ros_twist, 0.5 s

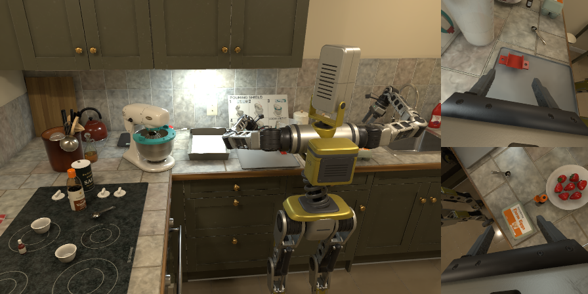R 451 -446 220, 15 42 -90, 94 -34 0, 90. L 576 83 79, 5 -77 -64, -100 -6 0, 78. Base. Camera -1140 565 842, 90 -10 -42, -10 -99 1

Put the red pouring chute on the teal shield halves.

right_twist: {linear: {x: 0.000, y: 0.000, z: 0.000}, angular: {x: 0.00, y: 0.00, z: 0.00}}
right_gripper: {position: 0.090}
left_twist: {linear: {x: 0.004, y: -0.061, z: -0.051}, angular: {x: 0.00, y: 0.00, z: 0.00}}
left_gripper: {position: 0.078}
cmd_vel: {linear: {x: 0.000, y: 0.000}, angular: {z: 0.000}}
